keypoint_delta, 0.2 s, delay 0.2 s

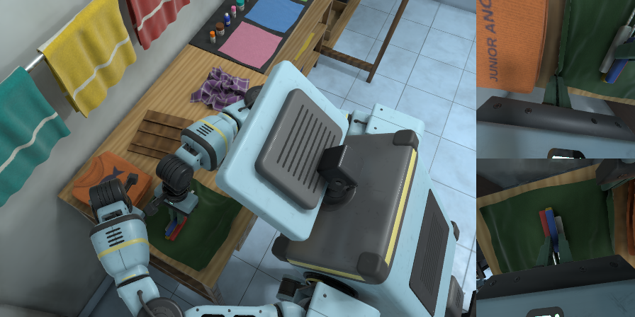R -192 981 341, -12 97 -23, -88 1 48, 12. L -317 977 323, 0 100 1, 87 1 -50, 2. Base. Camera 1811, -1 88 48, 100 2 0

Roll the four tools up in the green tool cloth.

R500500500512500493486500508 L500500500504499498496499502 B500500500
